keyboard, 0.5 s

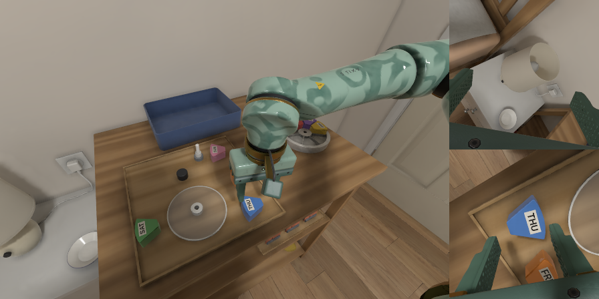R 67 355 243, 0 100 0, -98 0 -21, 56. L -527 58 -40, -55 66 51, 29 -42 86, 110. Base. Head -25 43. Camera 1223, 0 68 73, 100 0 0

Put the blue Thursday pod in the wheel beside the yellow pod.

R> a3 f6 s4 q2
